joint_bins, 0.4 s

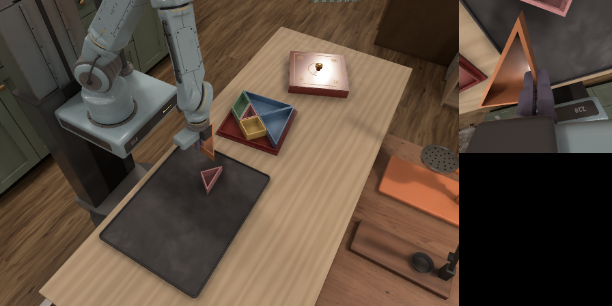R joints -21 28 -26 135 27 25 -28, 415 -3 86, 1 -1 -100, -20 -98 1, 3. Torso joints 533. Base. Camera 818 -542 881, -30 55 -78, 87 50 1

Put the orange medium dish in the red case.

84 136 135 110 113 138 149 0 128 128 128 128
